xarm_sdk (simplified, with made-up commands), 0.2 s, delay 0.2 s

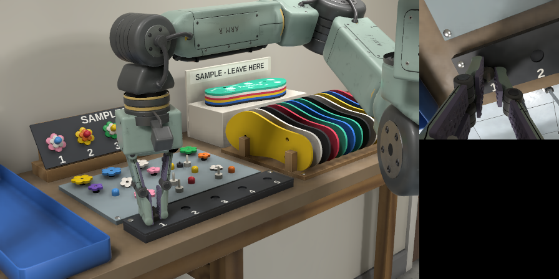R 546 197 28, 0 0 -100, -31 -95 0, 12. Base. Camera -98 581 357, 76 -58 -29, -61 -79 -3
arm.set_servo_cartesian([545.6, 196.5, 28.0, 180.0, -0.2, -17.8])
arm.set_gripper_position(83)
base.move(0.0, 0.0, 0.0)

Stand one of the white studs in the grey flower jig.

arm.set_servo_cartesian([546.0, 196.8, 25.7, 180.0, -0.1, -17.8])
arm.set_gripper_position(61)
base.move(0.0, -0.1, 0.0)
